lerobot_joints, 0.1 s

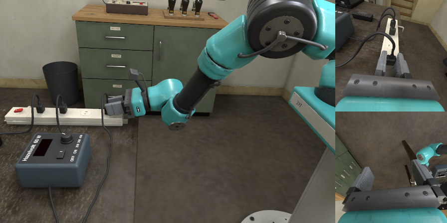R joints -14 12 112 -22 63 25, 502 -263 371, 0 0 -100, 0 100 0, 94. L joints -11 74 87 -158 61 -27, 819 -42 56, 97 6 -24, 6 -100 0, 23. Camera 688 620 447, -6 -85 -52, -100 2 7
{"right_j1.pos": -14.0, "right_j2.pos": 11.8, "right_j3.pos": 111.9, "right_j4.pos": -21.9, "right_j5.pos": 63.1, "right_j6.pos": 25.1, "right_grip.pos": 100, "left_j1.pos": -11.5, "left_j2.pos": 74.0, "left_j3.pos": 87.3, "left_j4.pos": -158.1, "left_j5.pos": 60.7, "left_j6.pos": -27.5, "left_grip.pos": 24}

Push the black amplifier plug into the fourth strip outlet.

{"right_j1.pos": -13.9, "right_j2.pos": 11.9, "right_j3.pos": 111.8, "right_j4.pos": -21.9, "right_j5.pos": 63.2, "right_j6.pos": 25.1, "right_grip.pos": 100, "left_j1.pos": -11.1, "left_j2.pos": 75.0, "left_j3.pos": 86.9, "left_j4.pos": -156.8, "left_j5.pos": 58.2, "left_j6.pos": -28.3, "left_grip.pos": 0}
